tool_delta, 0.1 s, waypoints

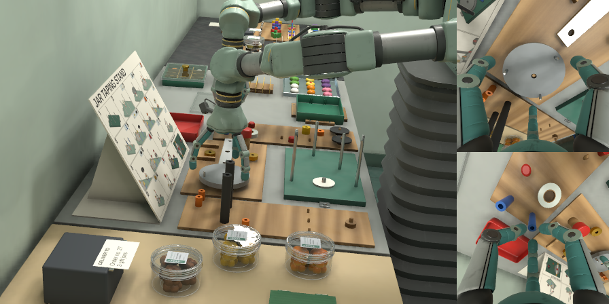R 36 576 1794, 0 100 -1, 8 -1 -100, 25, tips 0 -21 147, 18 10 147, -18 10 147. L 29 625 1461, 0 100 0, 36 1 93, 133, tips 0 75 147, 64 -37 147, -64 -37 147. Base. Camera 1462, 2 38 93, 100 -6 0

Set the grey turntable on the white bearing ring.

R500501500500500500501t500500500i500500500m500500500 L499500523500500499501t500501500i500500500m500500500 B500500500
